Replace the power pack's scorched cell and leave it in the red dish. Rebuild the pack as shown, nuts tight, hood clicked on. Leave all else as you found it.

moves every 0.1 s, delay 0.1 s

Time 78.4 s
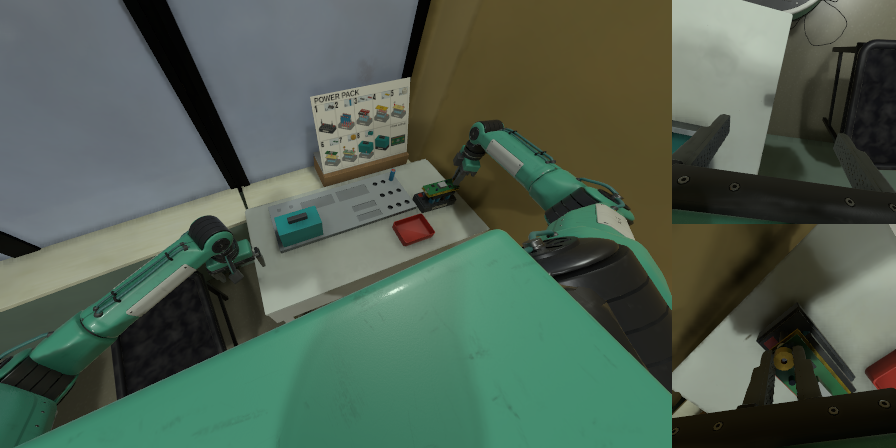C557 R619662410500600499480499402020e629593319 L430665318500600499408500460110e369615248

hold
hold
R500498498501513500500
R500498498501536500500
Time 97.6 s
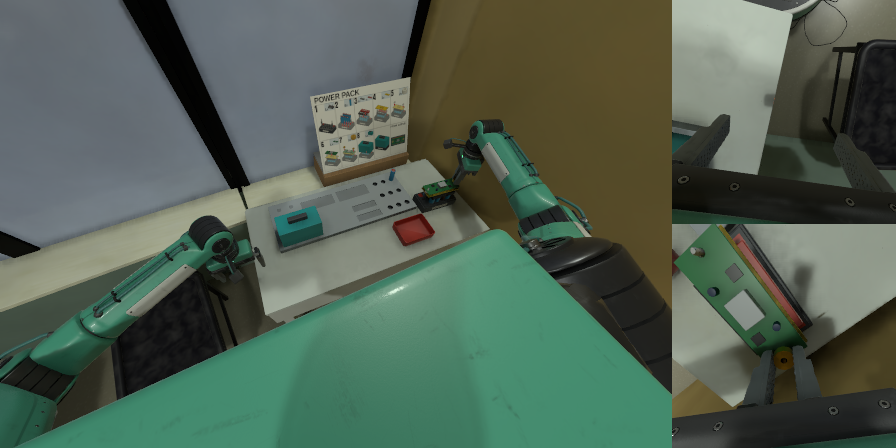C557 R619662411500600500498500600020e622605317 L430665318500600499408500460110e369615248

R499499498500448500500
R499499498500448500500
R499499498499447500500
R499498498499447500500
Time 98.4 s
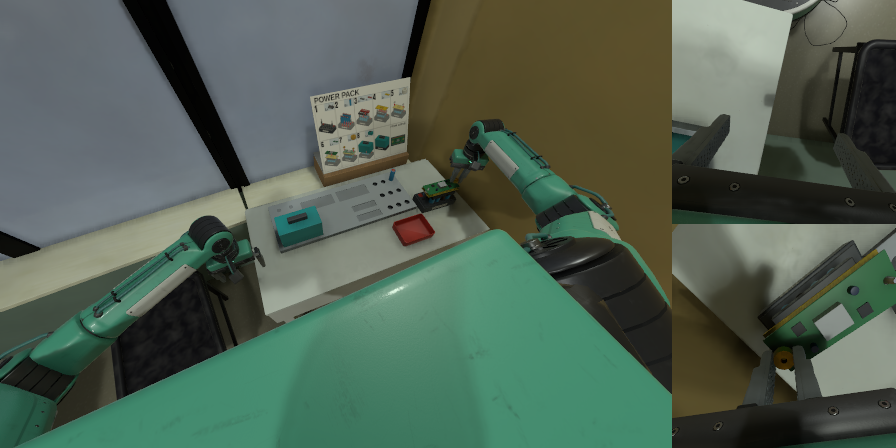C557 R619662411500600500400500497020e627597318 L430665318500600499408500460110e369615248

R499498498499447499500
R499498498499447500500
R499499499500448500500
R499498499500459500500
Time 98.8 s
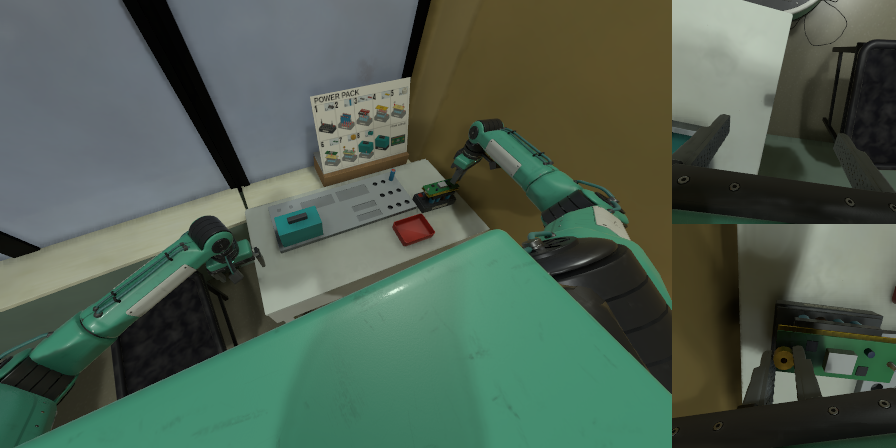C557 R619662411500600500431500427020e629594319 L430665318500600499408500460110e369615248

R500496498500480500500
R500495498500495500500
hold
R499497499
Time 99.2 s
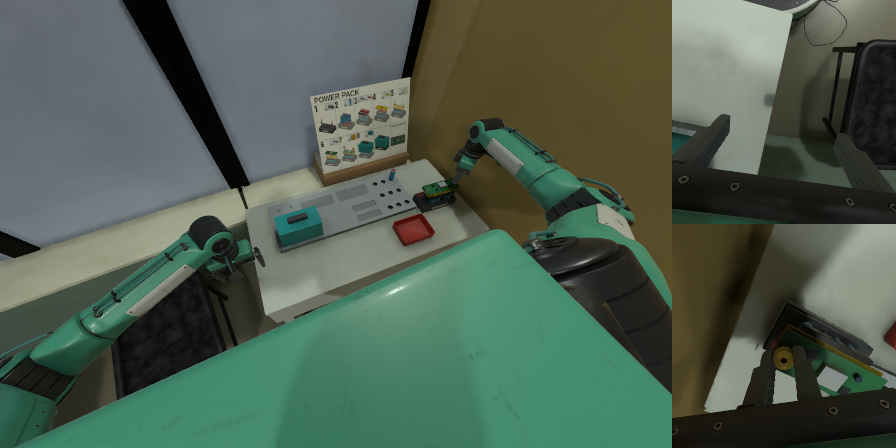C557 R619661410501600500446500416020e629593319 L430665318500600499408500460110e369615248

R499497499
hold
hold
R497488498
R492477497
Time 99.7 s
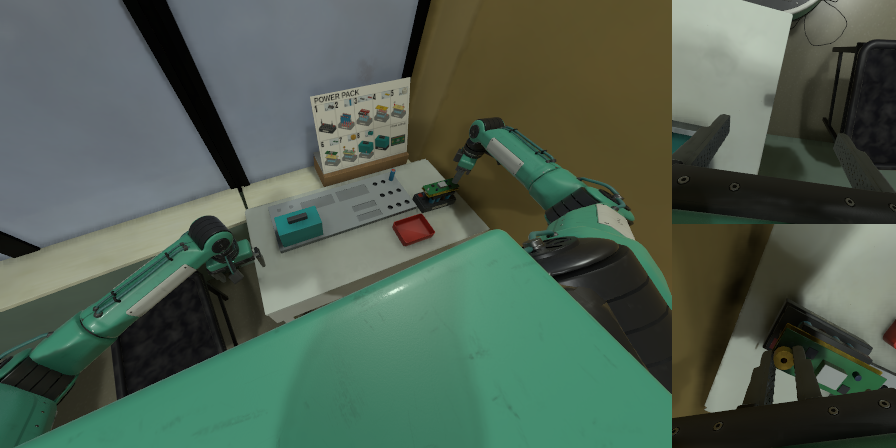C557 R619660410501600500445500416020e630592318 L430665318500600499408500460110e369615248

R476470494500499500500
R460469490500498500500
R447475488500497500500
R440482487e492505507
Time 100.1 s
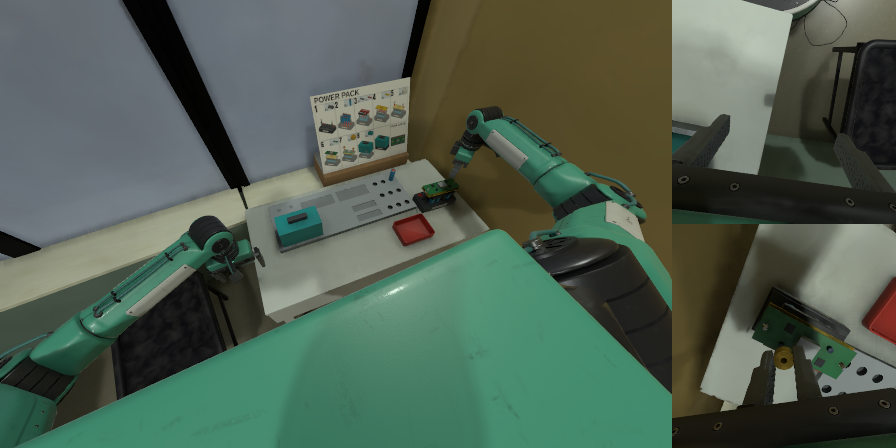C557 R603648408501600500448500415020e631590319 L430665318500600499408500460110e369615248

R437489487500498501500
R437492487500497501500
R436495486500497500500
R436496487500497500500
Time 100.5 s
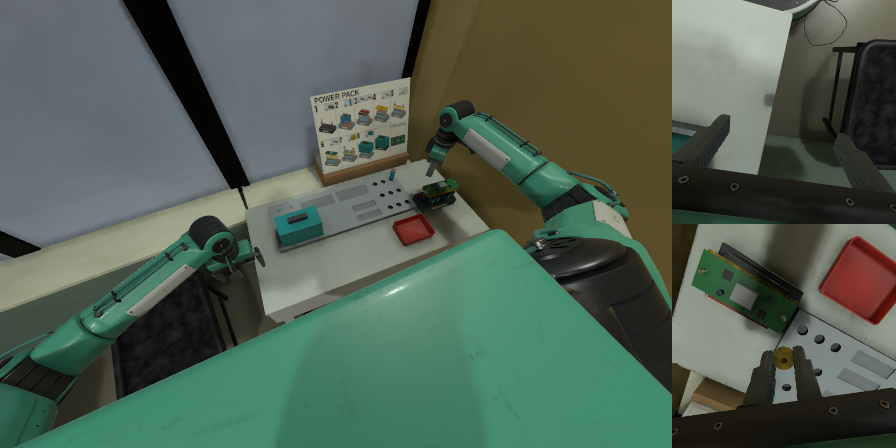C557 R579644403501600500450500413020e624595323 L430665318500600499408500460110e370615248

R436498487500497500500
R436500486500497500500
R436501486500497501500
R437502487500497501500
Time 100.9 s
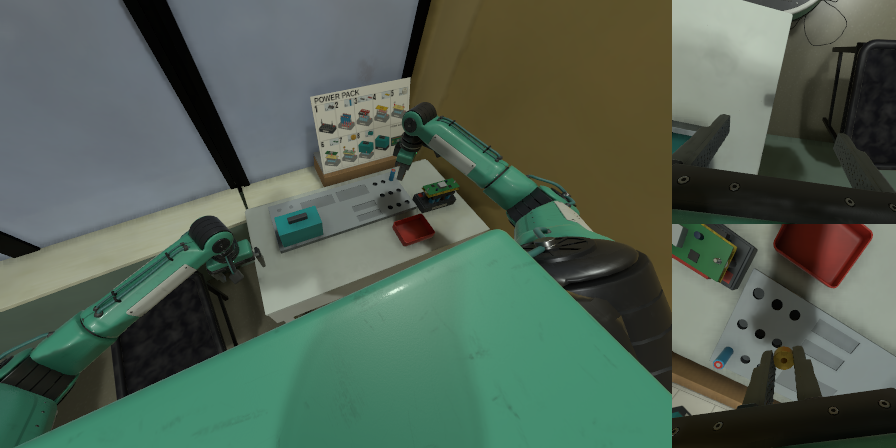C557 R548644397501600500455500411020e611604330 L430665318500600499408500460110e370615248

R437503487500498500500
R436505486500498500500
R436506486500497500500e459507518
R437507487500497501500e459503518
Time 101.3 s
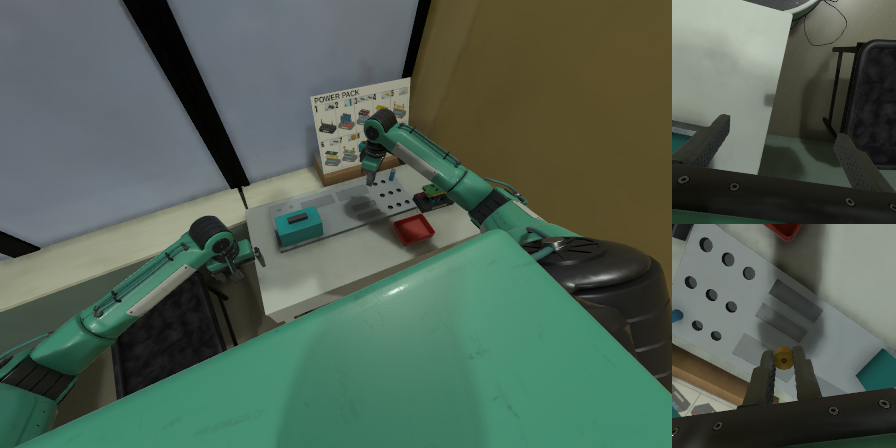C557 R524647392501600500458500409020e593610337 L430665318500600499408500460110e370615248

R438508487500497501500
R438510486500497501500
R438511487500497500500
R438512487500497500500
